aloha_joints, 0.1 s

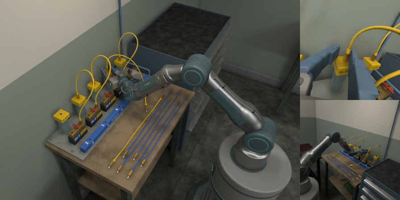R joints -3 47 88 -141 54 -27, 867 -87 157, 88 -47 1, -47 -88 2, 30. Torso joints 27. Base. Camera 175 866 1051, 30 -65 -70, -90 -44 3
[-0.049, 0.828, 1.542, -2.454, 0.942, -0.475, 0.33, 0.027, 0.000, 0.000, 0.000]

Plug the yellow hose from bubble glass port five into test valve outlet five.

[-0.102, 0.737, 1.694, -2.384, 1.002, -0.494, 0.33, 0.027, 0.000, 0.000, 0.000]
